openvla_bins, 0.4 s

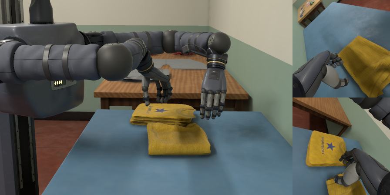R 27 10 1383, 1 97 25, 67 -19 72, 49, tips 15 15 124, 21 79 125, 4 79 126, -13 80 122, -28 82 109. L 190 41 1242, -5 91 41, 21 -39 90, 50, tips 15 -15 124, 21 -79 126, 4 -79 125, -13 -80 122, -28 -82 109. Base. Camera 438, 0 -97 -23

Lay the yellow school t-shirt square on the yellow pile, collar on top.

125 130 106 126 174 144 131 128 128 128 128 128 128 128 128 128 128 128 128 128 128 128 133 134 100 131 138 137 132 128 128 128 128 128 128 128 128 128 128 128 128 128 128 128 128 128 128
